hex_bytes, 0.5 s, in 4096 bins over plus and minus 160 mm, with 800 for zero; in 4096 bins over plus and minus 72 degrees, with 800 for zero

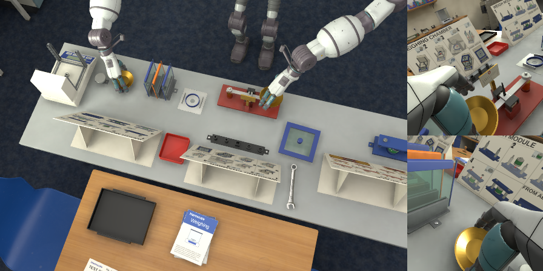R -516 1903 1018, 20 98 1, 7 0 -100, 99, tips 21 0 154, 30 121 156, 5 118 154. L 207 1786 860, -17 98 11, 57 1 82, 119, tips 22 14 152, 30 -130 154, 5 -130 154. Base. Camera 1933, -6 94 34, 100 6 0

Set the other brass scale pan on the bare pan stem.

8238037448008008004B8800800800800800800800800800800800800800800800000800800800800800800800800800800800800
